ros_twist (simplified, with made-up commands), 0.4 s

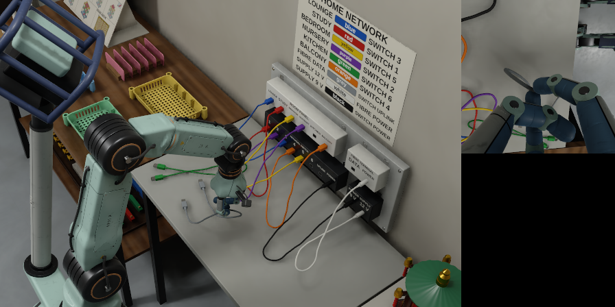R 362 20 143, -5 3 -100, -84 55 6, 14, tips 0 28 102, 8 -2 141, -8 -2 141. Base. Camera -269 -919 1465, 40 59 -70, 83 -56 1

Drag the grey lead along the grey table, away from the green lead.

twist: {linear: {x: -0.002, y: -0.123, z: -0.150}, angular: {x: -0.06, y: -0.09, z: 0.00}}
gripper: {position: 0.014}
thumb: {thumb_x: 0.000, thumb_y: 0.000, thumb_z: 0.000}
index: {index_x: 0.000, index_y: 0.000, index_z: 0.000}
middle: {middle_x: 0.000, middle_y: 0.000, middle_z: 0.000}
cmd_vel: {linear: {x: 0.000, y: 0.000}, angular: {z: 0.000}}
